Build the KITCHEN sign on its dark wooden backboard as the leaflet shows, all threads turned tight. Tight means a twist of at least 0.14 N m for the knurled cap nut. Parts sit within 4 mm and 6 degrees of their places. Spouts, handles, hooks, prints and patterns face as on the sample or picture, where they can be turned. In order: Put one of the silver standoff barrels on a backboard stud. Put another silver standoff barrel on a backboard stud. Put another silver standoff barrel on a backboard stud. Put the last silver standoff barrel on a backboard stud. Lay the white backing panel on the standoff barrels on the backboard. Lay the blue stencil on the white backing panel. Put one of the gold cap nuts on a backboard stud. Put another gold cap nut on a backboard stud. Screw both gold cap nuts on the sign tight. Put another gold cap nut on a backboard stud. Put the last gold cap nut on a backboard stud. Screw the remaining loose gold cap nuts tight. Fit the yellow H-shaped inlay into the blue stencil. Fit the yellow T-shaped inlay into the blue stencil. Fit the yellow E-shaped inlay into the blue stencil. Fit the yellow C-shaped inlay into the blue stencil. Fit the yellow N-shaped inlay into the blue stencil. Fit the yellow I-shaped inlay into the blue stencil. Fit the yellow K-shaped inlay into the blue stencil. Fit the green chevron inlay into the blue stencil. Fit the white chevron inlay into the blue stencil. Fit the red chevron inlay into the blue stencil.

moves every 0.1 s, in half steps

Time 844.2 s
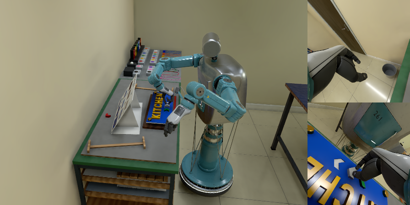C530 R532726636500600500599500488000t516536623i516557624m506544573e529675701 L521667470484598513561500579024t515480624i515425626m506457574e602658502

R498510500t500503500i500498500m499500500
R500512500t501507498i501494498m500500498
R502514500t500498501i500503501m500500501
R500514500t500499501i500502501
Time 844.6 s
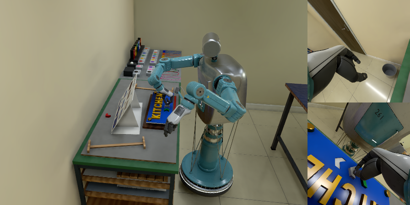C530 R532728636500600500599500488000t516540622i517554623m506544572e529676701 L521667470484598513561500579024t515480624i515425626m506457574e602658502

R500512500t500503499i500499500m500500499
R500514500t500507498i501493498m500500497
Ri501494498
R498514502500502500500t500504499i500496499m500500497
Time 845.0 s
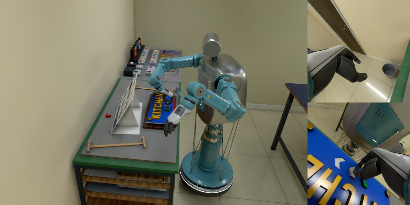C530 R532729636500600500599500488000t516542622i517553623m506543571e529676701 L521666470484598513561500579024t515480624i515425626m506457574e602658502

Rt500502500i500498500m500500497
Rt499500500i500499500m500500497
Rt500499500i500501500m500500497
R498500500t500497501i500503501m500500499
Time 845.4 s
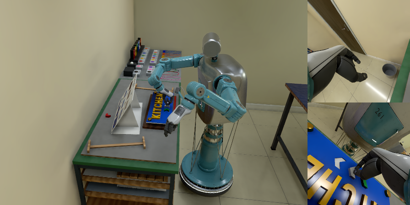C530 R532729636500600500599500487000t516542622i517553623m506544567e529677701 L521667470484598513561500579024t515480624i515425626m506457574e602658502

R498476500t499490502i499509502m500500502
R498452500t499483502i498516502m500501504
R500442502t499483501i498516501m500500504e496466502
R500454500m500501503
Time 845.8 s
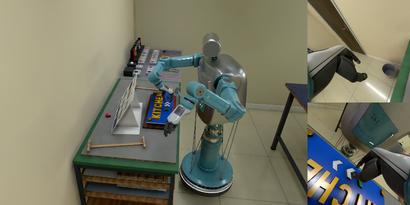C530 R532721636500600500599500487014t515527624i515567625m506544570e529673701 L521666470484598513561500579024t515480624i515425626m506457574e602658502

R500478500i500505500m500500502
Rm500500502
hold
hold
Rm500499501
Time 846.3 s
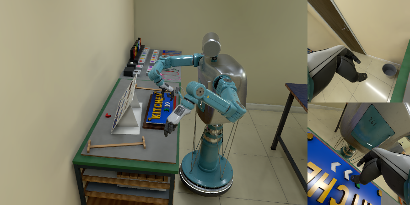C530 R532718636500600500599500487022t515521624i515572625m506544573e529671701 L521667470484598513561500579024t515480624i515425626m506457574e602658502

B499502498
B497506493
B494510488
B491514484
